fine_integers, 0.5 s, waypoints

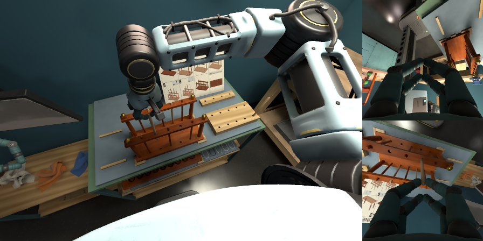R 408 15 1126, 22 11 -97, -33 94 3, 4, tips 19 -9 131, 19 12 131, -19 7 130, -19 -5 130. L 347 383 1103, -30 -53 -79, 87 -50 0, 0, tips 19 8 130, 19 -5 130, -19 -7 131, -19 6 130. Base. Head -16 57. Camera 121 -18 1474, 53 -15 -84, -28 -96 0
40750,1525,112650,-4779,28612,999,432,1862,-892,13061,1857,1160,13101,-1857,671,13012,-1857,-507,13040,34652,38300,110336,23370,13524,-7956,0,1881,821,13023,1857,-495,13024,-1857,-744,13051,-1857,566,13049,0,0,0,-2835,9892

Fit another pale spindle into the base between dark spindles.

40759,1475,104206,-4755,28613,1119,0,1862,-251,12801,1857,134,12712,-1857,-117,12637,-1857,279,12662,34656,38290,110336,23377,13527,-7951,0,1880,591,12929,1857,-134,12928,-1857,-434,12899,-1857,276,12865,-4,7,4,-2835,9892
